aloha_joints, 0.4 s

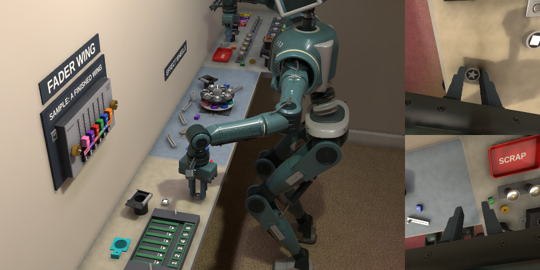R joints 107 62 -83 115 -73 106 -125, 383 -268 1018, -1 0 -100, 0 -100 0, 32. L joints 95 95 -95 63 -90 90 -138, 285 716 879, 1 0 -100, 96 -27 1, 26. Torso joints 314. Base. Camera -32 1954 1885, 20 -83 -53, -97 -24 0
[1.659, 1.665, -1.650, 1.099, -1.575, 1.569, -2.405, 0.24, 1.860, 1.082, -1.452, 2.001, -1.277, 1.852, -2.174, 0.29, 0.314, 0.000, 0.000, 0.000]

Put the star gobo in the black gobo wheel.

[1.669, 1.665, -1.622, 1.101, -1.593, 1.602, -2.404, 0.14, 1.860, 1.083, -1.452, 2.001, -1.277, 1.852, -2.174, 0.29, 0.314, 0.000, 0.000, 0.000]
